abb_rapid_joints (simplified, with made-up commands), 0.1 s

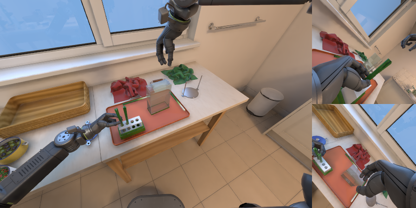R joints 138 22 -123 86 127 -64 20, 522 -58 335, -21 -13 -97, 83 51 -25, 21, tips 13 23 105, 20 56 105, 6 56 106, -8 34 56, -18 33 50. L joints -5 55 -17 116 140 -26 -1, 431 146 114, -6 -100 -3, -100 6 2, 7, tips 13 -29 104, 20 -48 106, 5 -48 105, -8 -36 47, -18 -35 43. Torso joints 704. Base. Head -3 47. Camera 133 -3 534, 68 -3 -73, -5 -100 0
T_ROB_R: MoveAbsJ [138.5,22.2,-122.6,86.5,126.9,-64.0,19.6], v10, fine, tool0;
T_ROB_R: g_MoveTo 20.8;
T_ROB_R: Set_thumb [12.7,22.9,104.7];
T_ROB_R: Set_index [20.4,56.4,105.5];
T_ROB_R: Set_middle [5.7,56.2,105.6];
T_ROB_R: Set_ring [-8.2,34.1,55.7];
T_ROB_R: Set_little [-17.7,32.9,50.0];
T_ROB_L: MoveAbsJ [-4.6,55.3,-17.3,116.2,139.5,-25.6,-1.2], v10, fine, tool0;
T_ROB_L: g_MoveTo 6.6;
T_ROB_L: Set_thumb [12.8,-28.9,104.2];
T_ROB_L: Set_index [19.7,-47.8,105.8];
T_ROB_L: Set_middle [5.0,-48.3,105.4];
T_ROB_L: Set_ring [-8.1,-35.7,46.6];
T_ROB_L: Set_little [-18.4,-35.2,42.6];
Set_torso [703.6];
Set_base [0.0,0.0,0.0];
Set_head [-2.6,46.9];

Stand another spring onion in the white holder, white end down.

T_ROB_R: MoveAbsJ [137.9,22.0,-123.1,87.1,125.5,-62.2,20.3], v30, fine, tool0;
T_ROB_R: Set_thumb [12.6,22.8,104.7];
T_ROB_R: Set_ring [-8.3,34.2,54.9];
T_ROB_R: Set_little [-18.3,33.7,49.4];
T_ROB_L: MoveAbsJ [-4.6,55.3,-17.4,116.2,139.5,-25.6,-1.2], v10, fine, tool0;
T_ROB_L: g_MoveTo 0.0;
T_ROB_L: Set_thumb [13.8,-35.9,102.2];
T_ROB_L: Set_index [19.2,-43.5,103.4];
T_ROB_L: Set_middle [5.4,-44.3,103.0];
T_ROB_L: Set_ring [-8.2,-35.8,46.4];
T_ROB_L: Set_little [-18.2,-35.2,42.6];
Set_base [0.0,-0.1,0.0];
